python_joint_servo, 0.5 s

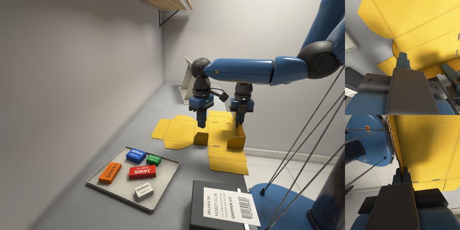R joints -27 4 87 1 -94 -63, 411 -43 40, -4 0 -100, 100 -1 -4, 7. L joints -14 31 57 2 -92 -23, 585 85 92, -7 -1 -100, -60 -80 6, 0. Torso joints 786. Base. Camera 595 693 423, 16 -89 -44, -98 -18 0
right.servo_j([-0.469, 0.074, 1.527, 0.021, -1.640, -1.096])
right.gripper.move(0.007)
left.servo_j([-0.239, 0.546, 1.001, 0.032, -1.614, -0.407])
left.gripper.move(0.000)
torso.move(0.786)
base.move(0.000, 0.000, 0.000)

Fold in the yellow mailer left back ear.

right.servo_j([-0.466, 0.076, 1.518, 0.023, -1.639, -1.104])
right.gripper.move(0.000)
left.servo_j([-0.190, 0.645, 0.807, 0.029, -1.602, 0.141])
left.gripper.move(0.030)
